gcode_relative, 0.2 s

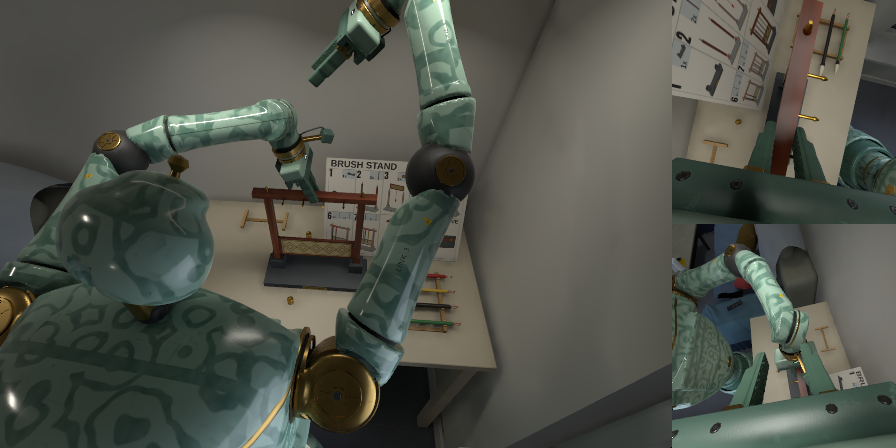R 518 -131 618, -6 68 -73, 100 10 1, 39. L 528 -111 317, 4 -34 -94, -100 -10 -1, 21. Base. Camera -71 -253 893, 66 10 -74, 16 -99 2

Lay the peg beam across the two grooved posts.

T1 G91 G1 X-10.9 Y-5.8 Z-25.2 A-1.1 B-2.4 C-0.6 S43.4
T2 G91 G1 X-0.2 Y2.6 Z5.9 A-0.2 B0.0 C0.0 S39.4
